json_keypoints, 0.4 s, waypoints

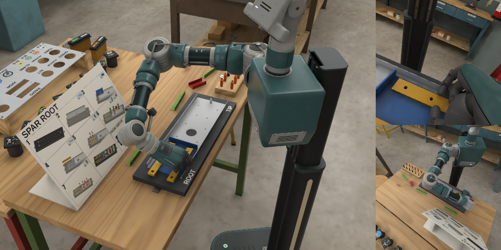R 333 -13 30, -28 -24 -93, -86 49 14, 11, tips 18 28 108, 18 63 109, 6 46 63, -10 43 56, -22 42 51. Base. Camera 415 948 1013, -8 -76 -64, -99 11 0
{"arm": {"points": [366.9, 15.2, 141.2, 346.1, -20.5, 27.5, 319.8, -5.6, 31.7], "thumb": [17.8, 28.5, 107.6], "index": [18.0, 62.5, 109.0], "middle": [6.3, 45.6, 62.7], "ring": [-10.1, 43.3, 55.8], "little": [-22.2, 41.8, 50.8]}, "base": [0.0, 0.0, 0.000]}

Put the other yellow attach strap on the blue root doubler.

{"arm": {"points": [366.8, 14.4, 140.0, 348.1, -22.4, 26.0, 317.8, -5.2, 30.8], "thumb": [17.7, 25.9, 107.6], "index": [17.9, 65.1, 109.0], "middle": [6.3, 44.8, 63.5], "ring": [-10.2, 43.6, 55.7], "little": [-21.9, 41.8, 50.8]}, "base": [0.1, 0.1, 0.000]}
